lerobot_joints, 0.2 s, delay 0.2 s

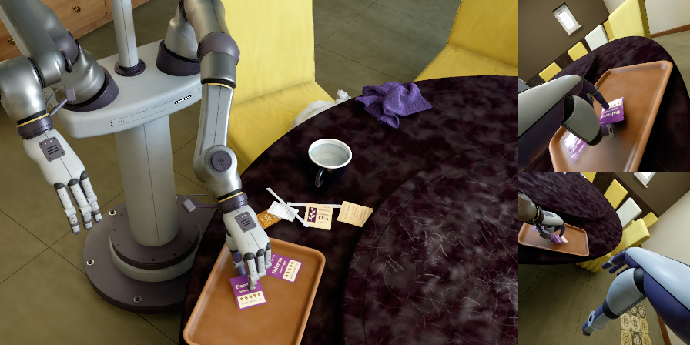R joints 6 18 95 -19 29 -4, 558 -378 233, 0 0 -100, 100 9 0, 106, tips 16 -12 136, 28 115 137, 5 116 138, -18 116 134. L joints -26 81 54 -90 30 95, 761 -115 27, 22 -6 -97, -98 -1 -22, 12, tips 16 -28 136, 25 -76 137, 5 -36 97, -11 -30 87. Camera 1438 -583 1128, -58 42 -69, 56 83 3
{"right_j1.pos": 5.8, "right_j2.pos": 18.0, "right_j3.pos": 95.4, "right_j4.pos": -19.3, "right_j5.pos": 29.2, "right_j6.pos": -3.9, "right_grip.pos": 100, "right_thumb_x.pos": 16.5, "right_thumb_y.pos": -12.2, "right_thumb_z.pos": 135.7, "right_index_x.pos": 28.4, "right_index_y.pos": 114.7, "right_index_z.pos": 137.3, "right_middle_x.pos": 5.5, "right_middle_y.pos": 115.8, "right_middle_z.pos": 137.9, "right_ring_x.pos": -17.6, "right_ring_y.pos": 115.8, "right_ring_z.pos": 133.9, "left_j1.pos": -25.8, "left_j2.pos": 81.3, "left_j3.pos": 54.2, "left_j4.pos": -90.0, "left_j5.pos": 29.7, "left_j6.pos": 95.0, "left_grip.pos": 11, "left_thumb_x.pos": 16.5, "left_thumb_y.pos": -27.9, "left_thumb_z.pos": 135.8, "left_index_x.pos": 24.7, "left_index_y.pos": -76.0, "left_index_z.pos": 137.2, "left_middle_x.pos": 5.5, "left_middle_y.pos": -35.9, "left_middle_z.pos": 97.4, "left_ring_x.pos": -10.9, "left_ring_y.pos": -30.1, "left_ring_z.pos": 86.8}

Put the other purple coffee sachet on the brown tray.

{"right_j1.pos": 5.8, "right_j2.pos": 18.0, "right_j3.pos": 95.4, "right_j4.pos": -19.3, "right_j5.pos": 29.2, "right_j6.pos": -3.9, "right_grip.pos": 100, "right_thumb_x.pos": 16.4, "right_thumb_y.pos": -12.1, "right_thumb_z.pos": 135.7, "right_index_x.pos": 28.4, "right_index_y.pos": 114.7, "right_index_z.pos": 137.3, "right_middle_x.pos": 5.5, "right_middle_y.pos": 115.7, "right_middle_z.pos": 137.9, "right_ring_x.pos": -17.6, "right_ring_y.pos": 115.8, "right_ring_z.pos": 133.9, "left_j1.pos": -25.3, "left_j2.pos": 77.8, "left_j3.pos": 61.3, "left_j4.pos": -96.6, "left_j5.pos": 29.8, "left_j6.pos": 102.3, "left_grip.pos": 19, "left_thumb_x.pos": 16.4, "left_thumb_y.pos": -21.7, "left_thumb_z.pos": 136.6, "left_index_x.pos": 24.9, "left_index_y.pos": -80.6, "left_index_z.pos": 138.0, "left_middle_x.pos": 5.5, "left_middle_y.pos": -36.2, "left_middle_z.pos": 98.8, "left_ring_x.pos": -10.9, "left_ring_y.pos": -30.1, "left_ring_z.pos": 87.0}
